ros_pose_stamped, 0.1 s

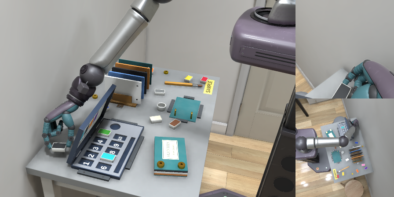R 565 371 51, -29 40 -87, 81 59 0, 25, tips 15 20 124, 15 74 126, 7 44 69, -10 41 61, -22 40 56. Base. Camera 27 931 705, 34 -77 -54, -90 -43 4
pose: {position: {x: 0.5650, y: 0.3709, z: 0.0506}, orientation: {x: -0.437, y: -0.863, z: -0.115, w: 0.227}}
gripper: {position: 0.0246}
thumb: {thumb_x: 0.0148, thumb_y: 0.0195, thumb_z: 0.1243}
index: {index_x: 0.0151, index_y: 0.0744, index_z: 0.1256}
middle: {middle_x: 0.0065, middle_y: 0.0439, middle_z: 0.0686}
ring: {ring_x: -0.0101, ring_y: 0.0411, ring_z: 0.0611}
little: {little_x: -0.0217, little_y: 0.0399, little_z: 0.0556}
base: {forward: 0.0000, left: 0.0000, turn_left: 0.000}

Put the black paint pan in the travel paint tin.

pose: {position: {x: 0.5569, y: 0.3688, z: 0.1049}, orientation: {x: -0.469, y: -0.858, z: -0.100, w: 0.184}}
gripper: {position: 0.0101}
thumb: {thumb_x: 0.0152, thumb_y: 0.0246, thumb_z: 0.1237}
index: {index_x: 0.0150, index_y: 0.0696, index_z: 0.1246}
middle: {middle_x: 0.0065, middle_y: 0.0439, middle_z: 0.0692}
ring: {ring_x: -0.0102, ring_y: 0.0413, ring_z: 0.0610}
little: {little_x: -0.0214, little_y: 0.0399, little_z: 0.0554}
base: {forward: -0.0002, left: 0.0002, turn_left: 0.000}
